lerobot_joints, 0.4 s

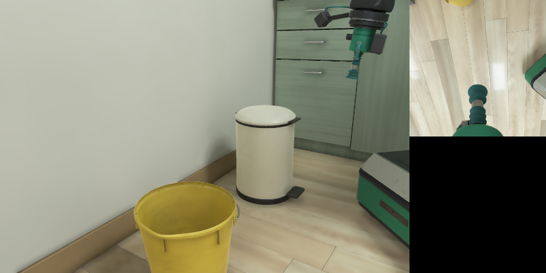R joints -25 88 59 50 -6 -81 -116, 616 237 613, 15 -4 -99, -62 -78 -7, 40. Torso joints 327. Camera 996 874 729, -11 -94 -32, -99 13 -4
{"j1.pos": -24.5, "j2.pos": 87.7, "j3.pos": 59.5, "j4.pos": 50.5, "j5.pos": -5.8, "j6.pos": -80.5, "j7.pos": -116.2, "grip.pos": 100, "t1.pos": 327.1}

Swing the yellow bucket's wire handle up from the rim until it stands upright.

{"j1.pos": -23.7, "j2.pos": 87.3, "j3.pos": 58.4, "j4.pos": 49.4, "j5.pos": -6.3, "j6.pos": -78.6, "j7.pos": -116.8, "grip.pos": 100, "t1.pos": 327.1}
